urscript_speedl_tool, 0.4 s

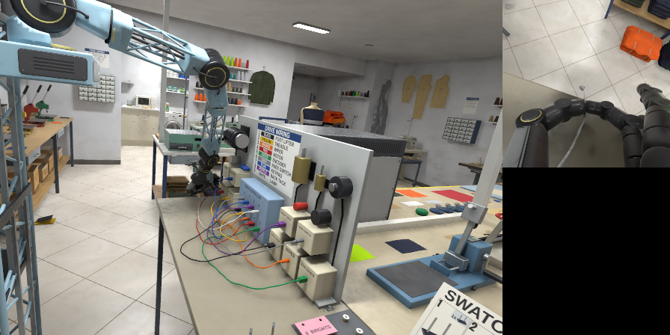R -240 539 1486, -24 87 43, 76 -11 64, 0, tips 0 -12 159, 30 96 176, 0 6 161, -30 108 170. Base. Camera 565, 3 24 97, 99 -11 0

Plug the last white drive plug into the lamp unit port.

speedl(in_tool([0.083, -0.054, -0.105, -0.08, 0.02, 0.11]), a=5)
rq_move(255)
set_thumb([0.000, -0.022, 0.020])
set_index([0.000, -0.013, 0.005])
set_middle([0.000, 0.034, 0.035])
set_ring([0.000, -0.012, 0.008])
set_base([0.000, 0.000, 0.000])
